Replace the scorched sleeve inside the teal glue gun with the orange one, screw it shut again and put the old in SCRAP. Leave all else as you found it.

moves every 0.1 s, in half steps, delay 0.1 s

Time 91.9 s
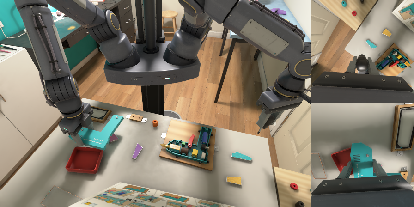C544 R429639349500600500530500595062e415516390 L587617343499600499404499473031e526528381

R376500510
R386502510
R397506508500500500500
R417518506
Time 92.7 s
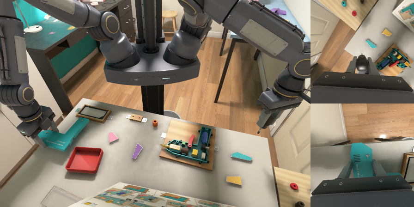C544 R393647352500600500530500595062e395523397 L587617343499600499404499473031e526528381

R502534501
R502518501
R500510503500500500519
R502502501
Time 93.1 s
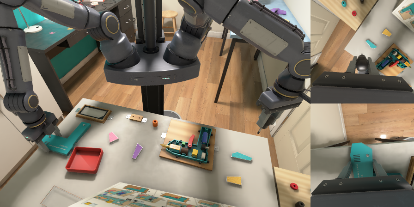C544 R393654352500600500530500595062e395528393 L587617343499600499404499473031e526528382

hold
hold
hold
hold
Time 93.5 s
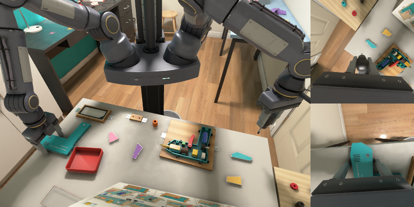C544 R393654351500600500530500595081e395528393 L587617343499600499404499473031e526528382

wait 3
R500488503
R500476503
R502458501
R509444502
R530442498
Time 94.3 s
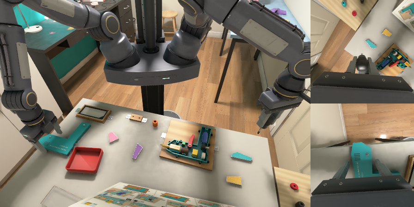C544 R393650352500600500530500595081e395525395 L587617343499600499404499473031e526528382

R556452496500500500460
R592472493500500500460
R617488493500500500460
R631498491
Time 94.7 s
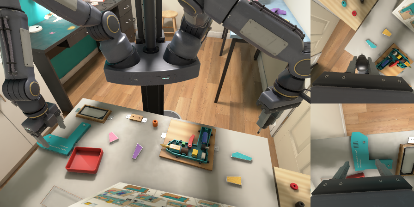C544 R404640350500600500530500595081e401518397 L587617343499600499404499473031e526528381

R634498491500500500460
R637500490500500500469
R635500489
R634500491
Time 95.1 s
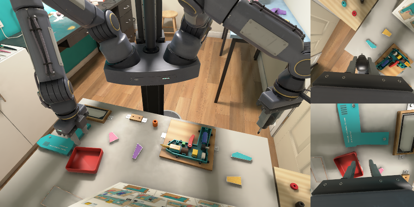C544 R431640347500600500530500595037e415517389 L587617343499600499404499473031e526528381

R634498491
R630498490
R631500488
R631500491
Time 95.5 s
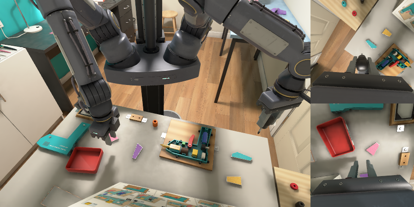C544 R456640345499600500530500595024e433518382 L587617343499600499404499473031e526528382

R633500489
R633498489
R630498490
R634498491
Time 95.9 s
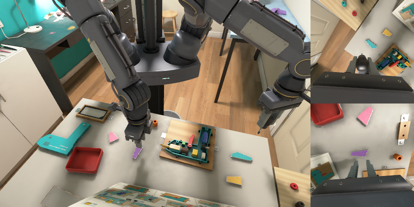C544 R487641342499600500530500595024e450523378 L587617343499600499404499473031e526528382

R627500490
R613504492
R592506493
R562506495
